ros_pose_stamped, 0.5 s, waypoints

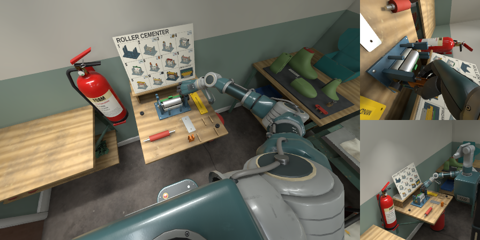R 622 -224 128, 67 0 -75, -1 100 -1, 17, tips 15 30 124, 20 62 125, 4 63 125, -13 61 121, -28 59 109. Base. Head -19 59. Camera 118 -27 690, 48 -16 -86, -32 -95 0
pose: {position: {x: 0.6224, y: -0.2238, z: 0.1283}, orientation: {x: -0.006, y: 0.934, z: -0.001, w: 0.356}}
gripper: {position: 0.0174}
thumb: {thumb_x: 0.0148, thumb_y: 0.0300, thumb_z: 0.1243}
index: {index_x: 0.0204, index_y: 0.0617, index_z: 0.1252}
middle: {middle_x: 0.0045, middle_y: 0.0630, middle_z: 0.1253}
ring: {ring_x: -0.0127, ring_y: 0.0612, ring_z: 0.1214}
little: {little_x: -0.0276, little_y: 0.0593, little_z: 0.1091}
base: {forward: 0.0000, left: 0.0000, turn_left: 0.000}
head: {pan: -0.328, tilt: 1.033}

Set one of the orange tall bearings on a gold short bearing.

pose: {position: {x: 0.6226, y: -0.2235, z: 0.0956}, orientation: {x: -0.006, y: 0.934, z: -0.001, w: 0.356}}
gripper: {position: 0.0024}
thumb: {thumb_x: 0.0158, thumb_y: 0.0420, thumb_z: 0.1213}
index: {index_x: 0.0208, index_y: 0.0554, index_z: 0.1232}
middle: {middle_x: 0.0045, middle_y: 0.0609, middle_z: 0.1243}
ring: {ring_x: -0.0127, ring_y: 0.0594, ring_z: 0.1207}
little: {little_x: -0.0275, little_y: 0.0601, little_z: 0.1091}
